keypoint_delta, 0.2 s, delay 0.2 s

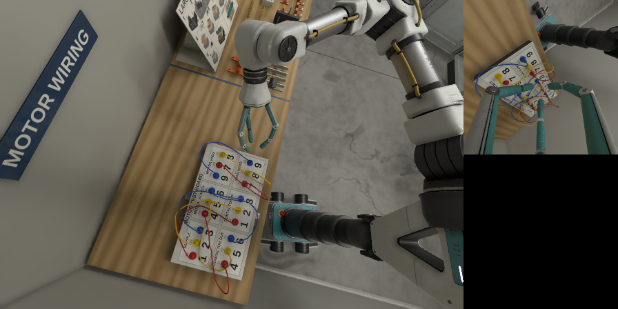R 142 609 189, 15 80 -58, 20 -60 -77, 36, tips 0 -24 200, 21 12 200, -22 13 200. Base. Camera 847, 11 96 24, 99 -12 0

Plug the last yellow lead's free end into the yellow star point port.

R499496501502496496500501503t500499500i500500500m500500500 B500500500
